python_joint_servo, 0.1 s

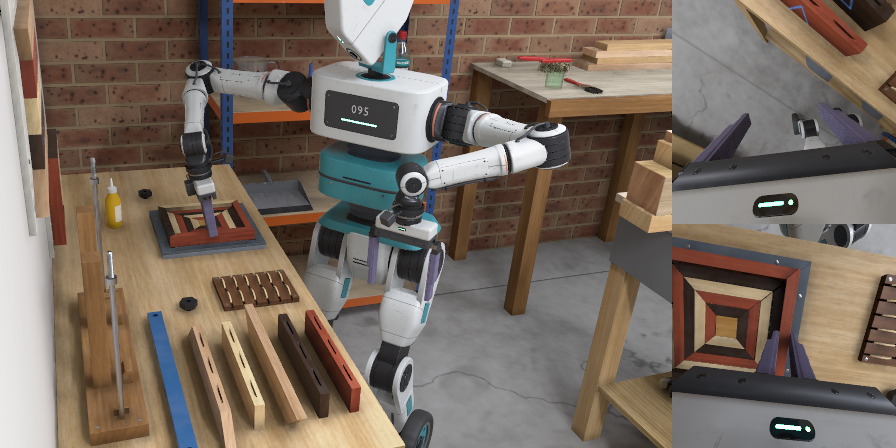R joints 35 90 -59 124 -94 73 -105, 273 -369 60, -13 11 -99, 67 74 0, 19. L joints 107 56 -117 117 -87 74 -121, 399 250 138, 0 0 -100, 0 -100 0, 128. Torso joints 364. Base. Camera 1782 768 957, -81 -41 -42, -47 88 6
right.servo_j([0.617, 1.567, -1.035, 2.165, -1.641, 1.268, -1.825])
right.gripper.move(0.019)
left.servo_j([1.872, 0.973, -2.043, 2.050, -1.520, 1.298, -2.110])
left.gripper.move(0.128)
torso.move(0.364)
base.move(0.000, 0.000, 0.000)

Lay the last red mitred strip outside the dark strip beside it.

right.servo_j([0.611, 1.586, -1.039, 2.177, -1.651, 1.252, -1.824])
right.gripper.move(0.000)
